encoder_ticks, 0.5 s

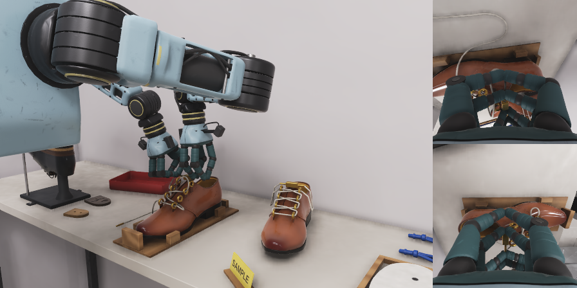R joints 76 22 -86 88 -106 94 66, 479 -69 140, 0 -11 -99, -100 -1 0, 0, tips 19 -6 130, 19 7 130, -19 6 130, -19 -7 130. L joints 100 24 -123 102 81 -44 -101, 482 28 113, 23 -23 -95, 97 -4 24, 0, tips 19 3 109, 19 -6 110, -19 -5 110, -19 5 111. Torso joints 772. Base. Camera -231 -683 396, 77 61 -18, 62 -79 -2
2911,2298,1068,3054,845,3113,2796,0,19,-6,130,19,7,130,-19,6,130,-19,-7,130,3187,2321,653,3209,2964,1542,896,0,19,3,109,19,-6,110,-19,-5,110,-19,5,111,772,0,0,2048

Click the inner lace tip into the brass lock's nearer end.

2911,2294,1068,3051,846,3113,2797,0,19,-4,130,19,4,129,-19,3,129,-19,-4,129,3185,2317,653,3205,2964,1542,898,0,19,-4,103,19,7,100,-19,7,100,-19,-7,100,772,0,0,2048
